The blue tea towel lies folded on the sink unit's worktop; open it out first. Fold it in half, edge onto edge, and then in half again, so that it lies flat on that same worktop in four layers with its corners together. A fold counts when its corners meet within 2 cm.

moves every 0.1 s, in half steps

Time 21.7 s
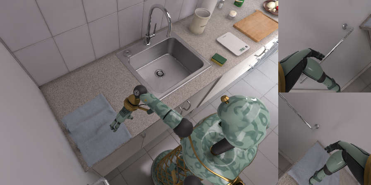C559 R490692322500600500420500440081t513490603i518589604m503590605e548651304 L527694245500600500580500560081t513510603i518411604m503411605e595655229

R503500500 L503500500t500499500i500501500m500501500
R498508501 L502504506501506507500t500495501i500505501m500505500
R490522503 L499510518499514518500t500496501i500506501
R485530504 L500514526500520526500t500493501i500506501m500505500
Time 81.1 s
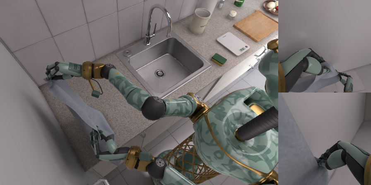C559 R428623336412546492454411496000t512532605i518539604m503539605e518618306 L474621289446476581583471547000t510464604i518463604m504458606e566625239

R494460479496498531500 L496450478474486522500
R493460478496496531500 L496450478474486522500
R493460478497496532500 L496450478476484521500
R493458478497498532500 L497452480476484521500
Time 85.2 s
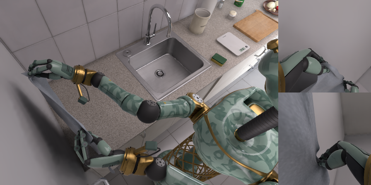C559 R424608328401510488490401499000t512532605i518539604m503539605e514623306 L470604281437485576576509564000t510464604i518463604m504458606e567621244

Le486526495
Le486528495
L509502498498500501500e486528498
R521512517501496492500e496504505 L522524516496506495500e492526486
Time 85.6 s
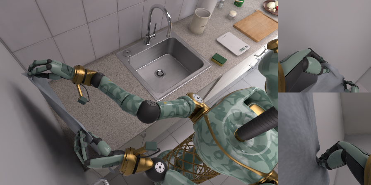C559 R424608329401511488489401499000t512532605i518539604m503539605e514623306 L471604281438486577576509564000t510464604i518463604m504458606e565626241

R544530540503490478500e500492513 L542552538495516491500
R558542551505488471500 L555566551494524489500
R560548555505486468500 L556570553493524488500
R556554555507486467500t506538477 L553572552491524489500
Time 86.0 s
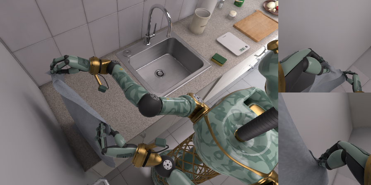C559 R436619339408533479468406493000t512532605i518539604m503539605e515619309 L481619292450494586586505551000t510464604i518463604m504458606e566630233

R552558553510488467500 L549574550494524492500
R549564550510490467500 L548576549494526492500
R550568547510490467500 L548576546494526492500
R550566547513490467500e479520542 L550574545494524492500
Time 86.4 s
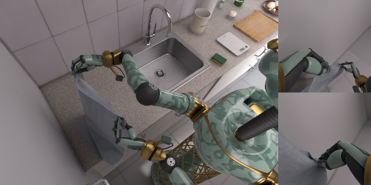C559 R447634351421556476447417483000t512532605i518539605m503539605e513618318 L492636304466500594594501534000t510464604i518463604m504458606e565639229

R551566549513490467500 L550572545494524492500
R552566548510490467500 L550572545492524493500
R551566546510490467500e492514552 L552572543494524495500
R552564543504498469500e503498546 L552570541498520497500
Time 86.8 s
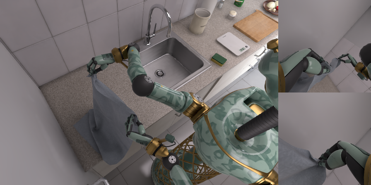C559 R458650362439575476430434473000t512532605i518539605m503539605e510622329 L502652314483505598599498517000t510464604i518463604m504458606e563648229

R552562538493510475500e512484539 L551568536500512500500
R550562532488516479500e509490531 L553566532501508502500
R549560527487518477500 L553564529504506502500
R549560527487518477500 L551564526504506502500
